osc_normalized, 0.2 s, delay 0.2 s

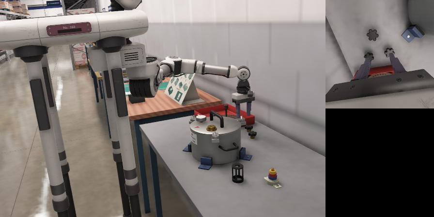R 789 141 117, -1 0 -100, -100 -10 1, 54. Base. Camera -26 -1242 660, 25 92 -29, 95 -29 -9

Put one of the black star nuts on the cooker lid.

[0.088, 0.057, -0.111, 0.000, -0.003, 0.011, 0.03, 0.000, 0.000, 0.000]
